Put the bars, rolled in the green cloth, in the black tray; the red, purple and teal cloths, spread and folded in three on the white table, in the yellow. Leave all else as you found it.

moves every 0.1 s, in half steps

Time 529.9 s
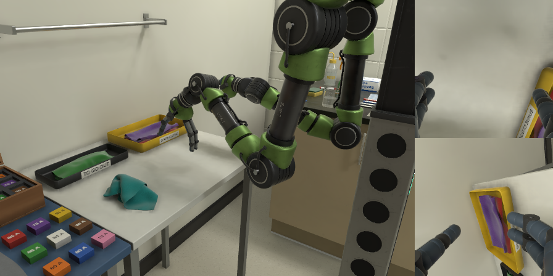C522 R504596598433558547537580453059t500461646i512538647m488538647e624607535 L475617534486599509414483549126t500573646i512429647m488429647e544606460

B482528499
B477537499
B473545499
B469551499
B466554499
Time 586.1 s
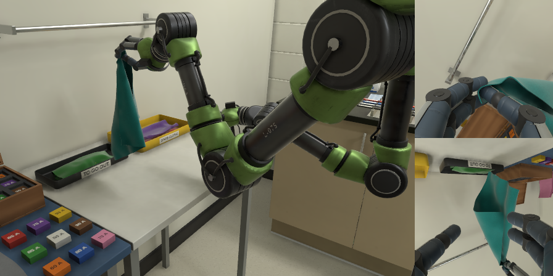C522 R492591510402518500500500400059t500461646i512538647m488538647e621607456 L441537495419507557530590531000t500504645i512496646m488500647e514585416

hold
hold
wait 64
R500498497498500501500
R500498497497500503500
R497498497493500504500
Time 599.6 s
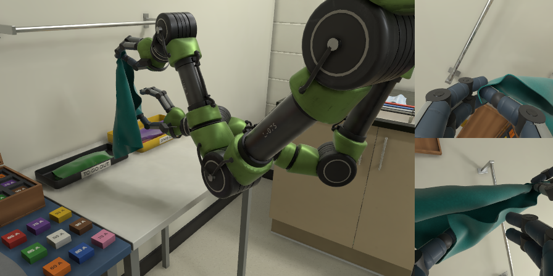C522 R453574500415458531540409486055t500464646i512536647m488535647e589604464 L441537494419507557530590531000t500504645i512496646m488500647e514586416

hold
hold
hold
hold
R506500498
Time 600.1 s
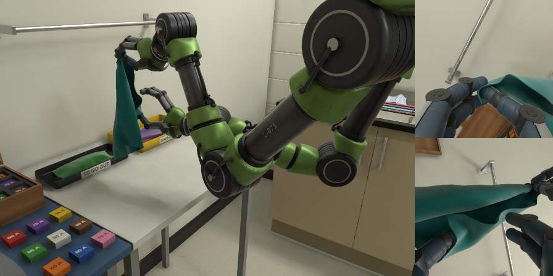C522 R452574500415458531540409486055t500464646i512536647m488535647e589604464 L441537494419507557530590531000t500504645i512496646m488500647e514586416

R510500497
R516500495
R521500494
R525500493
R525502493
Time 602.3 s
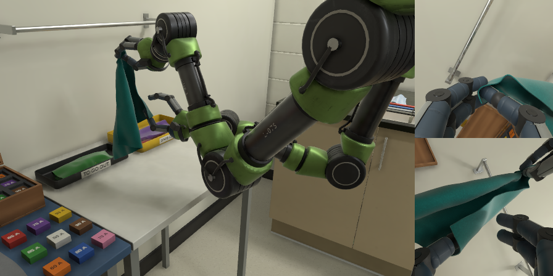C522 R458576500415458531547412508026t500479643i512523645m488522645e595605463 L441537494419507558530590531000t500504645i512496646m488500647e514586416

R501502502479488506500t500501501i500498501m500498501
R500502500484492505500t500500501i500499501m500499501
R500502500488494505500t500505499i500497500m500497500
R499504498t500513495i500490497m500490497
R499504498t500504500i500495500m500496500
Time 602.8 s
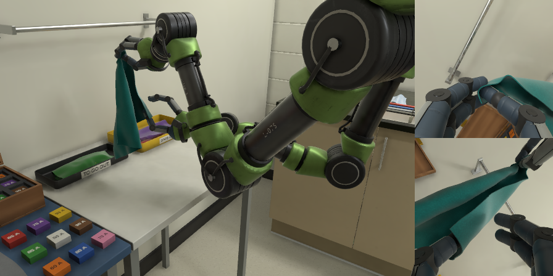C522 R458577501415458531550416522021t500482644i512520646m488520646e596605464 L441537494419507557530590531000t500504645i512496646m488500647e514586416

R499504496t500500501i500499500m500499500
R499504496t500504499i500495499m500495499
R499504496t500498501i500501500m500501500
R497504497t500507498i500494499m500494499
R497504497t500498503i500500502m500500502
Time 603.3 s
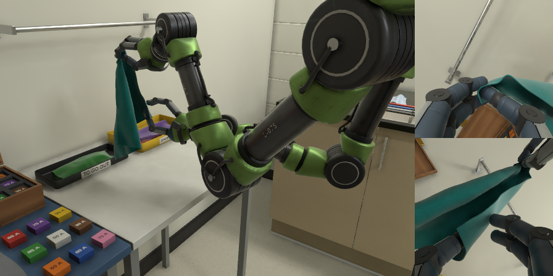C522 R457578500415458531549416522013t500485644i512515645m488515645e595605464 L441537494419507557530590531000t500504645i512496646m488500647e514586416

Rt500501502i500498502m500498502
R500504497t500500502i500498501m500498501
R499504498t500504500i500495500m500495500
R497504497t500505500i500494500m500495500
R497504497t500505500i500495500m500495500
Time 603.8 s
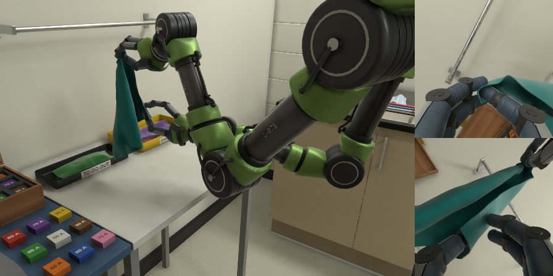C522 R457579500415458531550416522005t500489645i512511647m488511647e595605464 L441537494419507557530590531000t500504645i512496646m488500647e514586416

Rt500505500i500495500m500495500
Rt500505500i500494500m500495500
Rt500505500m500495500
Rt500505500i500494500m500495500
Rt500506499i500494499m500494499
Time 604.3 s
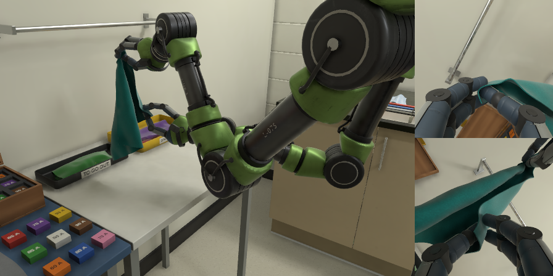C522 R456580500415458531549416522000t500493647i512506648m488506647e595605464 L441537494419507557530590531000t500504645i512496646m488500647e514586416

Rt500514493i500487494m500489495
Rt500526484i500478488m500480489
Rt500533477i500472483m500474484
hold
Rt500531479
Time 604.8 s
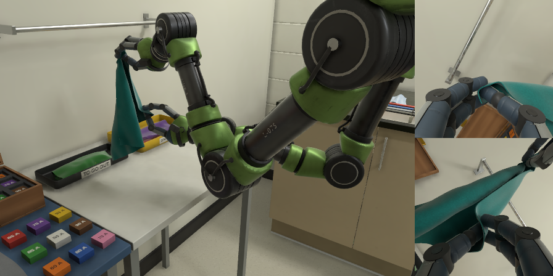C522 R456580500415458531549416522000t500496645i512504647m488503647e595605464 L441537494419507557530590531000t500504645i512496646m488500647e514586416

Rm500475486
hold
hold
hold
hold
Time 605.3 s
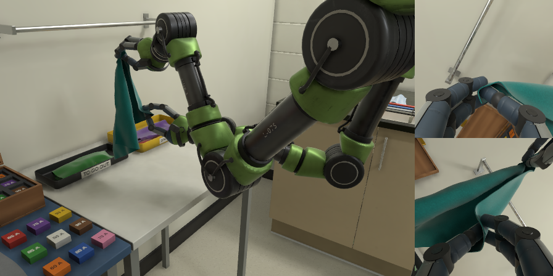C522 R456580500415458531549416522000t500496646i512504647m488503647e595605464 L441537494419507557530590531000t500504645i512496646m488500647e514586416

hold
hold
hold
hold
R503496500502500499500 L500500497498500501500
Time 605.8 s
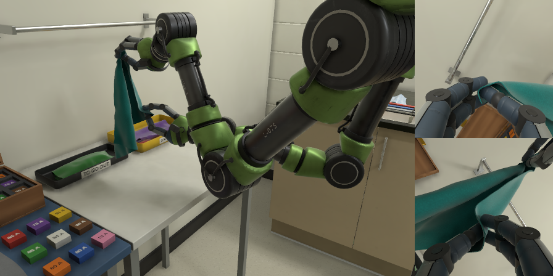C522 R456580500415458531549416522000t500496646i512504647m488503647e595605464 L441537494419507558530590531000t500504645i512496646m488500647e514586416

R504496505502500496500 L500500497497502503500
R505492509505500493500 L499502496494504502500
R505490516505502491500 L497502497493504504500
R508488522507502486500 L496502495489506506500
R509486526509504482500 L495504497485508507500
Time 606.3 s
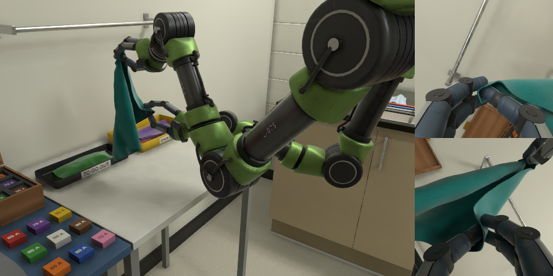C522 R457578503412463530544412518000t500496646i512504647m488503647e594605465 L440538494420508560528593525000t500504645i512496646m488500647e513585415

R510484531511504478500 L493506495482510510500
R510482531511504476500 L491506495481510508500
R511482535513502474500 L491506495479512509500
R509480536513502474500 L491506495479512509500
R509480536514502473500 L492506496479512512500
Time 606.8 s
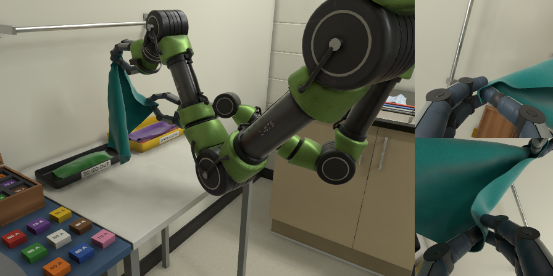C522 R459575511407477529527404509000t500496645i512504647m488503647e591604467 L438540493425512565523597508000t500504645i512496646m488500647e511584416

R508478535514504473500 L491508495479512512500
R505478532513504474500 L491508495479514509500
R504478530513502474500 L492508496479514509500
R502478527512502477500 L493508498482512510500
R500478526511500478500 L493508498482512510500
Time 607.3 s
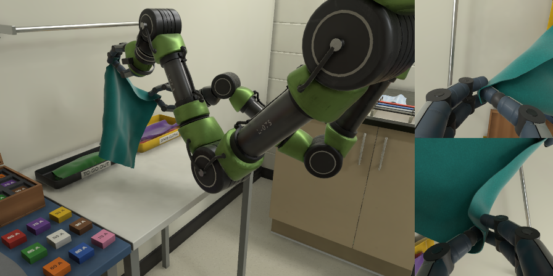C522 R459571518405492529508400499000t500496645i512504647m488503647e584601471 L436542493430517570515599491000t500504645i512496646m488499647e509583416

R499476524511498478500 L492510499484512508500
R499472524512498477500 L489510499482514510500
R496470524514496476500 L487514500482514510500
R495470525514496476500 L487514500480516511500
R492468525514494476500 L488516502480516511500
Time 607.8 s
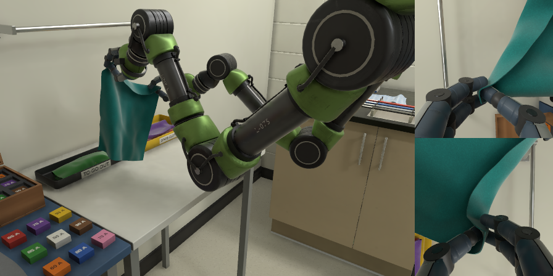C522 R458566523404506527491401489000t500497645i512504647m488503647e575597477 L433545494437522574506597476000t500504645i512496646m488499647e507581415

R493466526513494474500 L488516502480516511500
R493464523513492474500 L488518502482516510500
R493464523513492474500 L488518502482516510500
R492466522511492476500 L488516502482516510500
R492468522511492478500t500529480 L488516502482516510500
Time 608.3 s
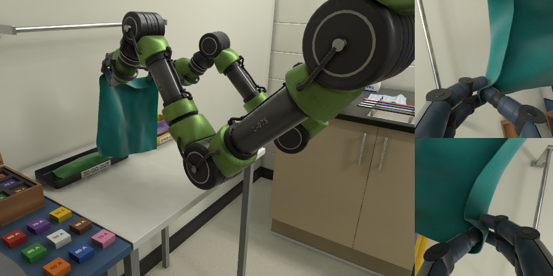C522 R456559529405522522474406479000t500497645i512504647m488504647e564589483 L430550495444528578495593463000t500504645i512496646m488499647e505580415

R492470519511492478500 L490514500484514508500
R494472518510492481500 L491514502485514507500
R494474515507494484500 L494512502487512506500
R497478513507496486500i500474485 L496510501491510505500
R499484508505496491500 L497506500493506504500
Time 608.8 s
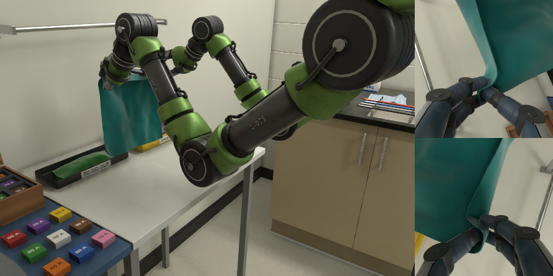C522 R455554532407533519463411472000t500497645i512503647m488504647e556581488 L428553495450534580487588455000t500504645i512496646m488499647e503579415

R499488506504498492500 L499504498495504504500
L499500498
hold
hold
hold
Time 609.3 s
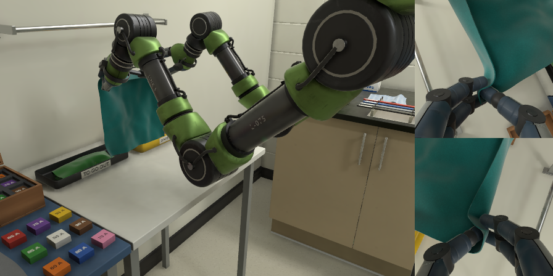C522 R454554533408535519461413471000t500497645i512503647m488504647e554579489 L428553495451535580486587453000t500504645i512496646m488499647e503579415

hold
hold
hold
hold
R500500500 L500500500499500498500
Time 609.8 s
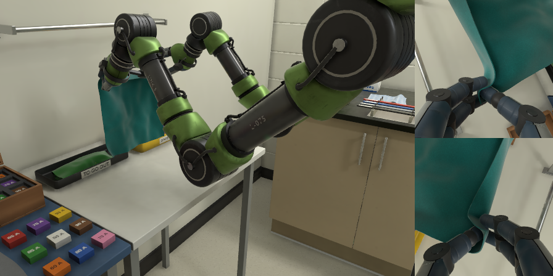C522 R454554533408535519461413471000t500497645i512503647m488504647e554579489 L428553495451535580486587453000t500504645i512496646m488499647e503579415

R495504504 L495502504
R489508509499500498500 L489506506
R485510513499500496500 L483512511497502497500
R479514515499500496500 L479516515
R476518517498498494500 L473518517495500497500
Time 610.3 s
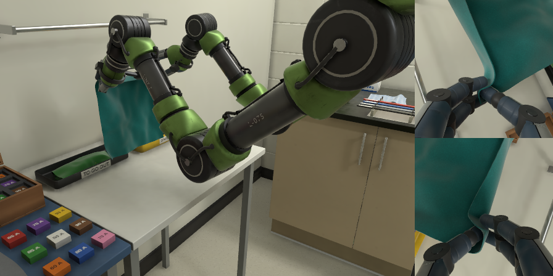C522 R451556536409537518459413472000t500497645i512503647m488504647e553577490 L424556498452537580487587452000t500504644i512496646m488499647e501577416

R474522519498498494500 L473522517493500495500
R472524520498498494500 L473522517493500495500
R474526519498500494500 L476526517493502495500
R477528516498500491500 L477528516493502495500
R485528513498500491500 L482530512495502497500
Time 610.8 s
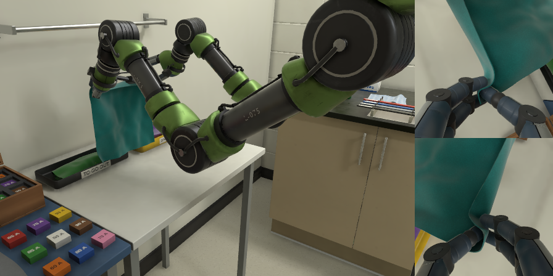C522 R445562540411542517455415473000t500497645i512503647m488504647e550573492 L418562502454543578490585448000t500504644i512496646m488499647e498572418

R489528509499498493500 L488530507495502497500
R497532503499498493500 L497532503495502497500
R505534496499498493500 L505532496493502498500
R512538490502496493500 L514538491492502499500
R518542488504496492500 L518542488490504500500
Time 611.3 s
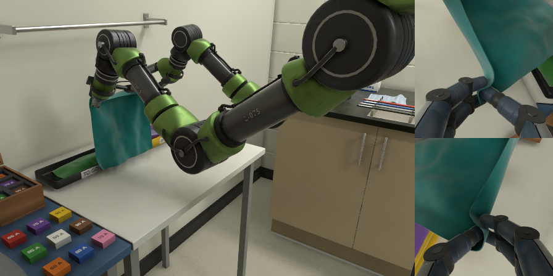C522 R445570540413547515450418473000t500497645i512503647m488504647e550573492 L418570502456547576491582444000t500504644i512496646m488499647e498573418

R523544484504496492500 L523544484490504500500
R524544483504496489500 L524544483490506500500
R529548479504494489500 L529548479490506500500
R532550479504494489500 L532550476490506500500
R538554474502494490500 L537552472489506499500
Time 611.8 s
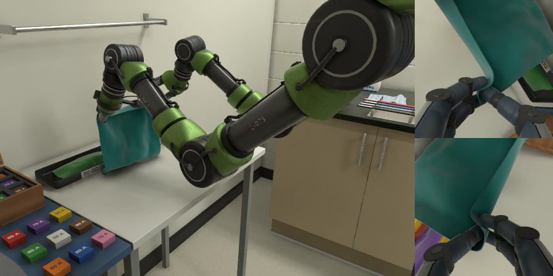C522 R450581536416553513446422468000t500497645i512503647m488504647e554579489 L424581498459553574488578438000t500504644i512496646m488499647e503579415

R543552473504494492500 L540554470489506499500
R544554469504494492500 L544554469489506499500
R547554469504494489500 L547556466490506500500
R549556465504494489500 L549556465490506500500
R552556465504492489500 L551556464490508500500
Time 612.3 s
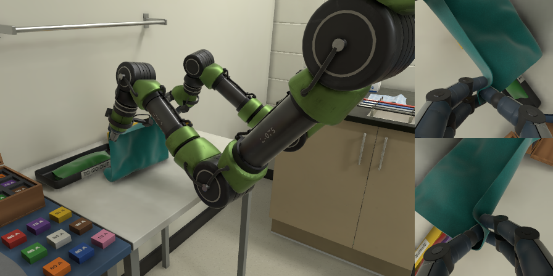C522 R460594529420559511442427464000t500497645i512503647m488504647e562588484 L434593491463559572486573433000t500504644i512496646m488499647e510587409

R551556464502492490500 L551556464489508499500
R552554465502492490500 L549554462489508499500
R550554467502494490500 L548552464489508499500
R549552468505492491500 L546550465492506499500t500472481
R546552468505492491500 L546550468492508499500
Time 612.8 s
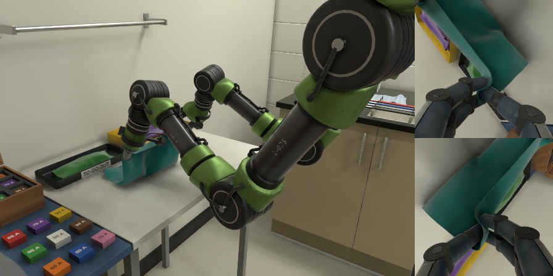C522 R471606522424564508439432459000t500497645i512503647m488504647e572595478 L444606483467565569482568428000t500504644i512496646m488499647e519595402

R546550468504492492500 L546552468490508500500
R547552466502492490500 L547552466490508500500
R549550468504492492500 L549552465490510500500
R549550468505490491500 L549550465490510500500
R547548466505490491500 L547550466490510500500
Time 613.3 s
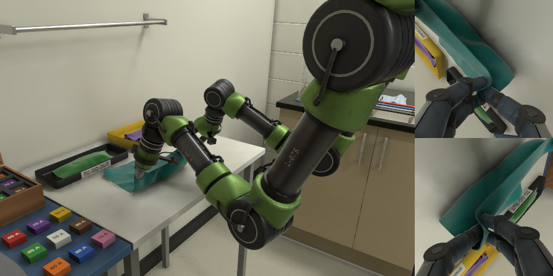C522 R481617515428569505437438453000t500497645i512503647m488504647e583601473 L454617476472569566477562425000t500503644i512496646m488499647e527600394

R546546468504492492500 L545546466491508502500
R544542469504492492500 L542542469493508501500
R543538473502494493500 L538536471493506501500
R538532474502494493500 L538532474493506498500
R535526477501496494500m500475485 L535526474493504498500
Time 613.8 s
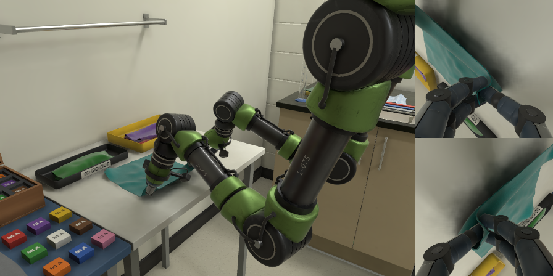C522 R490626509431573503437442449000t500497645i512503647m488504647e592604468 L463626470475573564473558423000t500503644i512496646m488499647e535604387

R533522478501496494500 L534522475496504498500
R533520478499496496500 L532520476496504498500
R533520478499496496500 L531518477496504498500
R530516480499498496500 L528516477
R527514483499498496500 L525514480496502498500
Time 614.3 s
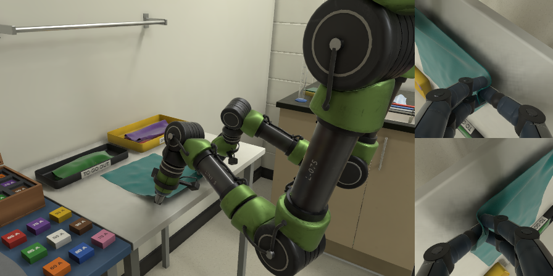C522 R497631504434575501436444448000t500497645i512504647m488504647e599606465 L470631465477575562473556422000t500503644i512496646m488499647e540606382

R521508488 L520510484
R515506490500498497500 L514506489497502500500
R509504495
hold
hold
L502498499
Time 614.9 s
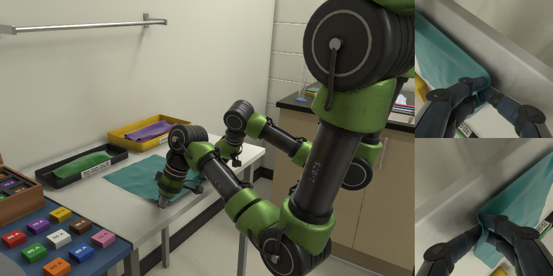C522 R499632502435576500436445447000t500497645i512504647m488504647e601606464 L472632464478576561472555421000t500503644i512496646m488499647e542606380

hold
Li500523487
Rt500521487i500481490m500482490 Lt500480488i500517491m500517489
R500496500t500505496i500495496m500496496 L502498499t500495497i500504497m500503496
Rt500493500i500505499m500505499 Lt500506501i500495500m500492499
Rt500491501i500506499m500506500 Lt500509501i500494500m500491499
R502498499t500491501i500506499m500506500 Lt500510502m500492500
Rt500495501i500504500 Lm500495500
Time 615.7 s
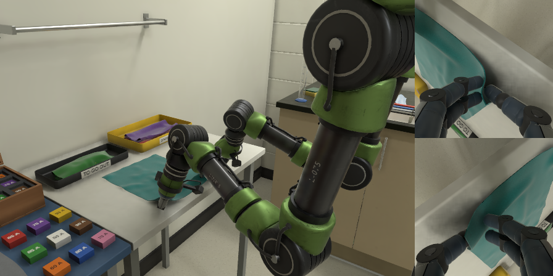C522 R499632503435576500435445447003t500489645i512509646m488509646e601606464 L472632463478576561472555421003t500511645i512490646m488491646e542606380

Rt500499500i500501500m500501500 Lt500501500i500499500m500499500
Rt500499500i500502500m500502500 Lt500501500i500498500m500499500
R500498497 L503498500
R500496497t500497500i500504500m500504500 L504496502t500503500i500496500m500497500
R500494497 L504494502i500497500
R500494497t500496500i500504500m500504500 L504494502t500504500i500496500m500496500
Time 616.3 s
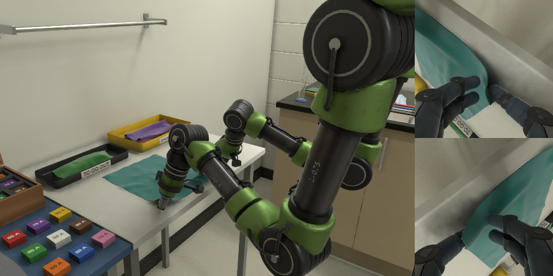C522 R499632502435576500435445447011t500485645i512514646m488514646e601606464 L472631464478576561472555421011t500515645i512486647m488487646e541606380

R502494496 L503494500
R502494496t500496500i500504500m500504500 L503494500t500504500i500496500m500496500
R503494497t500496500m500504500 L503494497t500503500i500496500m500496500
R504494499t500496500i500504500m500504500 L503494495t500504500i500496500m500496500
R508496501t500496500i500504500m500504500 L502496490t500504500i500496500m500496500
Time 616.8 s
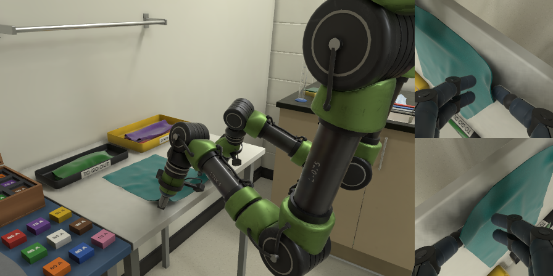C522 R499631502435576500435445447021t500480645i512518646m488519646e601606464 L473630464478576561472555421021t500520646i512481647m488482646e541606380

R514496501t500496500i500505500m500504500 L503496487t500504500i500496500m500496500
R517496502t500496500i500505500m500505500 L503496485t500504500i500495500m500495500
R518494503t500496500i500504500 L503494482t500504500
R519494505t500496500i500504500m500505500 L504494479t500504500i500495500m500495500
R519494505t500496500i500504500m500504500 L504494479t500504500m500496500
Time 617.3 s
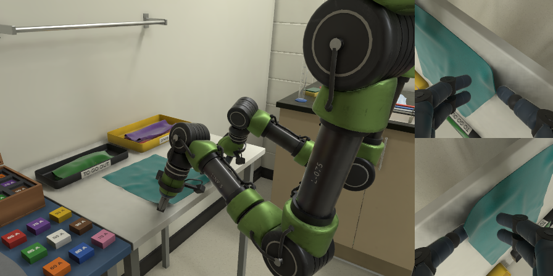C522 R502630503435576500436445447033t500474645i512525646m488525646e603606463 L473630461478576561472555421033t500526646i512475647m488476646e543606378

R518494503t500496500i500505500m500505500 L503492482t500504500i500495500m500495500
R516492500t500496500 L503492485t500504500
R513484500t500497500i500503500m500503500 L504486486t500503500i500497500m500496500
R513478500t500497500i500503500m500503500 L505478488t500503500i500497500m500496500
R513470500 L505470491m500497500
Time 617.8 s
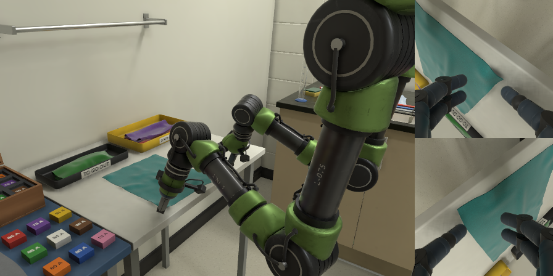C522 R506628503435576500435445447044t500469646i512530646m488530647e605607463 L474627457478576561472555421044t500531646i512470647m488470646e544607377

R512466498t500497500i500503500m500503500 L505466491t500503500i500497500m500497500
R509470498 L504468492
R506476498 L503476495
R504486499 L502484496
L502492499
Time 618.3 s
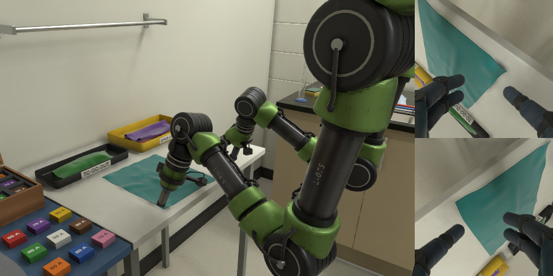C522 R507622503435576500435445447049t500466646i512532646m488532646e604607463 L474622456478576561472555421049t500534646i512468647m488467646e543606377

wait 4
L502500499
L503500500
hold
hold
hold
R502498499502498499500t500499500i500501500m500501500 Lt500501500i500499500
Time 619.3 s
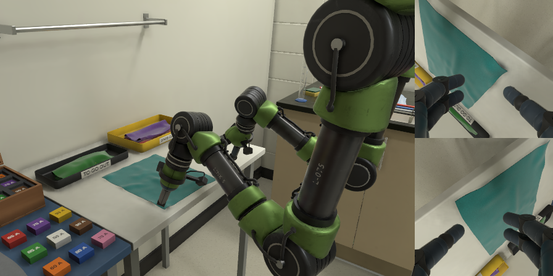C522 R507622503435576500435445447049t500466646i512532646m488533646e604607463 L474621456478576561472555421049t500534646i512468647m488467646e543606377

R502498499504496499500 L502498499500504503500m500499500
R502496499507494499500 L502498499497506505500
R502496499509490498500t500499500i500502500m500502500 L503498500494510508500t500501500i500498500m500498500
R500496497513486497500t500499500 L503496500492514512500t500501500
R500496497515484496500t500498500 L501496502490516513500t500502500
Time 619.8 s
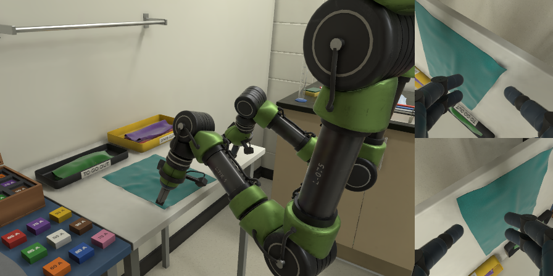C522 R507621503436577500439450439052t500465645i512534646m488534646e604607463 L474621456478577560464550422052t500535646i512466647m488466646e543606377

R500496497519480495500 L503496500490520516500
R502496499521478494500i500501500m500501500 L504496502488522517500i500499500m500499500
R502496499523476494500 L504494502485526520500
R502494499525474493500t500499500i500501500m500501500 L504494502484528521500t500501500i500499500m500499500
R502494499525472493500m500501500 L504494502484528521500i500499500m500499500
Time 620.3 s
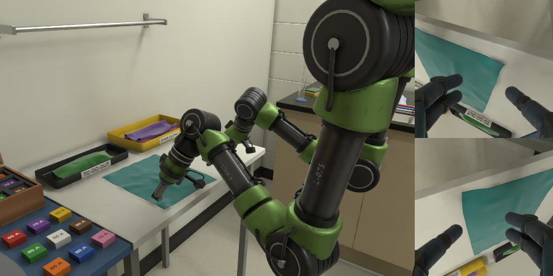C522 R507621503440580502449464422054t500464645i512535646m488535646e605607462 L475621457478580555444536425054t500536646i512465647m488465646e544607377

R502496499526470491500t500499500i500502500m500501500 L505496503484530521500t500501500i500498500m500499500
R502496496526468491500t500499500m500501500 L505494503484530521500t500501500m500499500
R502496496526468491500t500499500m500502500 L504494502482532522500t500501500m500498500
R502494496525468490500t500499500 L504494502482532522500t500501500
R500494497525468490500t500499500i500501500 L504496502482534520500t500501500i500499500
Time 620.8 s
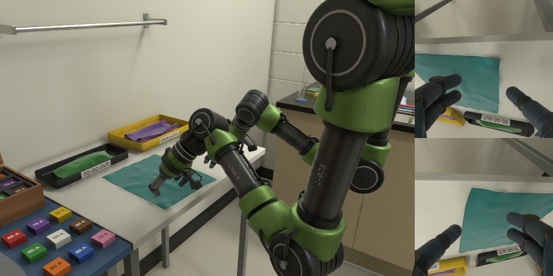C522 R507620503445584504468484407057t500462645i512537646m488537646e607607461 L475620457477584550423516438057t500538646i512463647m488463646e546607376

R500496497525468490500t500499500 L505498503482532520500t500501500
R500496497524468491500t500498500i500501500m500501500 L507498502482532520500t500502500i500499500m500499500
R502498496522468489500t500499500 L507498502484530518500t500501500i500499500
R502498496521470491500t500499500i500502500m500501500 L505496503486530517500t500502500i500498500m500498500
R502500496521472491500t500499500 L505498503484528515500i500498500
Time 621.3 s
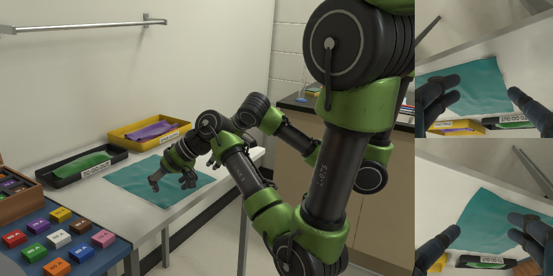C522 R507620502451587507491502400059t500461645i512538646m488538646e609607460 L476619458477587544410498457060t500539645i512462646m488462646e547607375

R502500496519472492500m500501500 L505500503484528515500t500503500i500497500m500497500
R501500494521470491500 L505502503484528515500
R501502494522470489500t500499500m500502500 L505502503483530517500t500503500i500497500m500497500
R501504492521468488500 L507504502483532517500
R501506492523468487500t500499500i500501500 L508506504480534516500t500503500i500497500m500497500
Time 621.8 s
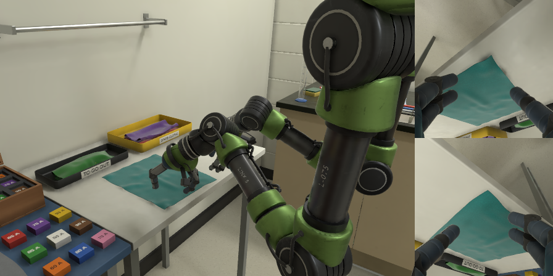C522 R507620501456589510514518403062t500460645i512539646m488539646e611607460 L477620459476589538404482480066t500543645i512459646m488459646e548607373

R501506492523466487500t500499500 L508508504480534516500
R500508490523466487500t500499500i500502500m500501500 L507508505480536516500t500503500i500497500m500497500
R500508490520464486500t500499500 L507510505480536516500
R501510489520464486500t500499500m500501500 L507510505480534514500t500503500i500497500m500497500
R501510489520466486500t500499500 L509512505480534514500
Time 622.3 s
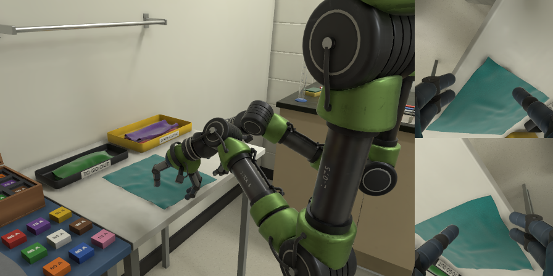C522 R507622499463592514542530414064t500459645i512540646m488540646e614607459 L478623460474592530405470510073t500546646i512455646m488455646e549607371

R501512489520468486500t500498500m500501500 L508512504480532514500t500503500i500497500m500497500
R500512490517470486500t500499500 L508514504482532512500
R500512490515470487500t500499500i500501500m500502500 L507514505482530510500t500503500i500497500m500497500
R500512490513474487500t500499500 L505514503484526508500
R501514492511476488500i500502500 L505514503485524507500t500503500i500497500m500497500
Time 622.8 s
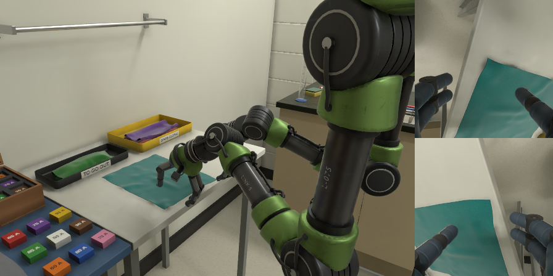C522 R507625497469593518562534430066t500458645i512541646m488541646e615607459 L480626461473593523413466535080t500550646i512452647m488452646e550607371

R501514492510480490500 L507514502489520506500
R502514493508482494500t500499500m500501500 L507516502491516505500t500503500i500497500m500497500
R502514493506488495500 L506516501493512504500t500502500
R502516496503492497500 L503516500494508502500i500498500
R503518497503496500500 L502518499500504503500
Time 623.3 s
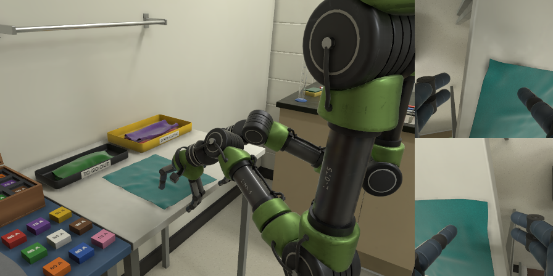C522 R507629496472594520571534439068t500457645i512542646m488542646e616607458 L480630461472594519418466546086t500552646i512449647m488449646e550607370

R503522497503498503500 L502522499503502503500
R503526497504500505500 L503526497504500505500
R503528497506500508500 L503530497506500508500
R503530497508500509500 L503532497506500511500
R504532499508500509500 L503534497507500512500t500499500i500501500
